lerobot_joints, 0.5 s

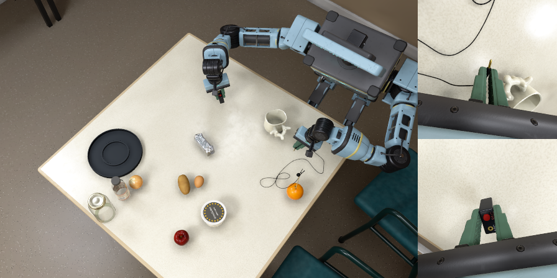R joints 89 71 -33 101 -87 111 -21, 466 -444 90, -7 16 -98, 73 -66 -16, 21. L joints 118 21 -72 102 -94 86 -95, 505 -13 92, 6 -35 -94, 9 -93 35, 6. Torso joints 246. Base. Camera 1403 190 1680, -39 -30 -87, -57 82 -3
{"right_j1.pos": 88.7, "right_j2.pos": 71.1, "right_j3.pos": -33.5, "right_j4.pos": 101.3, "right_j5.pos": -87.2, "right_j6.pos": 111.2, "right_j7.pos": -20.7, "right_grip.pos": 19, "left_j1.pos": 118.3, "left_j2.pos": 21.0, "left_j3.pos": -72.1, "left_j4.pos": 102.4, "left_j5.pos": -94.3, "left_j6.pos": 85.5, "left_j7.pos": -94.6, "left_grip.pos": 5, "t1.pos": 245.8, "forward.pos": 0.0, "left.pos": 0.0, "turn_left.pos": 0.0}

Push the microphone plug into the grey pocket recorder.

{"right_j1.pos": 106.4, "right_j2.pos": 62.7, "right_j3.pos": -52.6, "right_j4.pos": 99.5, "right_j5.pos": -82.6, "right_j6.pos": 107.5, "right_j7.pos": 10.6, "right_grip.pos": 0, "left_j1.pos": 114.8, "left_j2.pos": 25.5, "left_j3.pos": -68.4, "left_j4.pos": 106.9, "left_j5.pos": -96.2, "left_j6.pos": 79.7, "left_j7.pos": -75.2, "left_grip.pos": 0, "t1.pos": 245.9, "forward.pos": -0.1, "left.pos": -0.1, "turn_left.pos": 0.0}
